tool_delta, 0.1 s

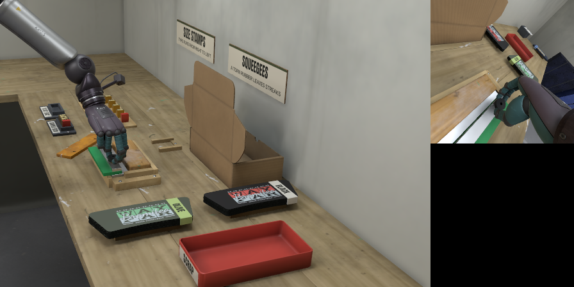R -239 566 1299, 0 100 1, 70 1 -71, 19, tips 16 28 124, 24 62 125, 6 64 125, -10 42 56, -22 42 51. Base. Camera 631, 1 37 93, 100 -4 0

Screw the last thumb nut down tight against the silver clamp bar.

R500500499499500571485t502514496i499493498m500493497r500499501l500500500 B500500500
